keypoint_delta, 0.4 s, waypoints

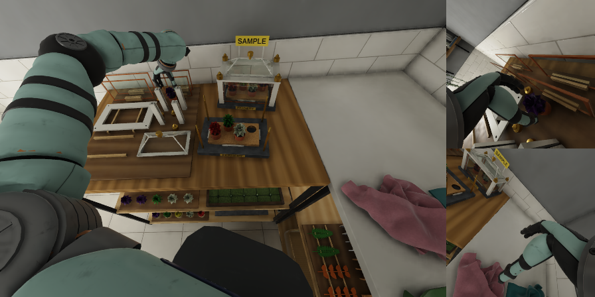R 400 205 144, 0 100 0, 14 0 99, 81, tips 13 -10 103, 18 89 104, 3 90 105. L -266 396 595, 0 100 0, 94 0 -35, 57, tips 13 -4 104, 20 -74 105, 6 -74 106. Base. Head 20 47. Camera 492, -5 83 55, 100 6 0

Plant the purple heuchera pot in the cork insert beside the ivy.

R500500500500500500500500500t500500500i500500500 L501541502496500501504500498t500496500i500504500m500504500 B500500500 E499500
